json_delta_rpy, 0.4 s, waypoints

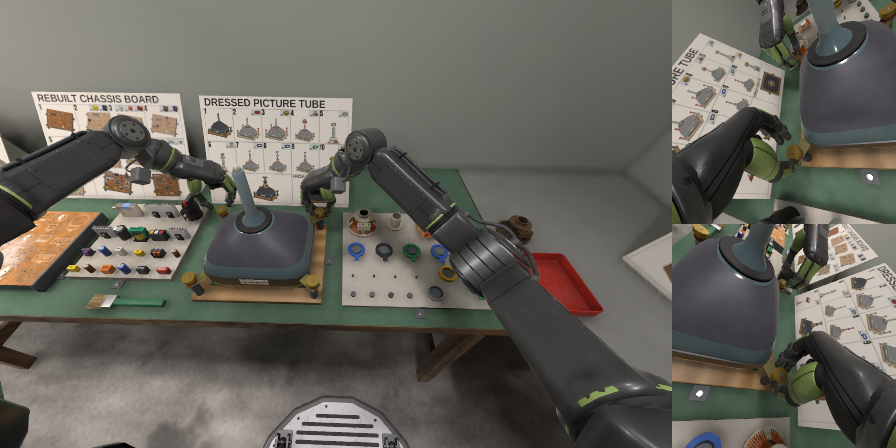R 567 63 72, 0 0 -100, 33 94 0, 21, tips 14 25 124, 24 61 125, 6 61 126, -10 40 66, -22 39 59. L 568 316 90, 1 -1 -100, -44 90 -1, 29, tips 15 -24 125, 23 -69 125, 7 -69 125, -10 -40 66, -21 -39 59. Base. Head 2 47. Camera 103 5 523, 68 2 -73, 3 -100 0

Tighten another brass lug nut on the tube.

{"right": {"position": {"x": -0.3, "y": -0.7, "z": -0.3}, "grip": 0.02, "thumb": {"thumb_x": 3.1, "thumb_y": 29.6, "thumb_z": -10.1}, "index": {"index_x": -2.8, "index_y": -14.1, "index_z": -5.6}, "middle": {"middle_x": -1.0, "middle_y": -14.9, "middle_z": -7.5}, "ring": {"ring_x": 0.0, "ring_y": 0.0, "ring_z": -3.0}, "little": {"little_x": 1.0, "little_y": 0.0, "little_z": -3.0}}, "left": {"position": {"x": -0.2, "y": -0.3, "z": 0.2}, "thumb": {"thumb_x": 0.5, "thumb_y": 0.7, "thumb_z": -0.1}, "index": {"index_x": 0.3, "index_y": -0.3, "index_z": 0.0}, "middle": {"middle_x": 0.1, "middle_y": 0.1, "middle_z": -0.1}, "ring": {"ring_x": 0.0, "ring_y": 0.0, "ring_z": 0.2}, "little": {"little_x": 0.7, "little_y": 0.0, "little_z": -0.8}}, "base": {"forward": 0.0, "left": -0.1, "turn_left": 0.0}}
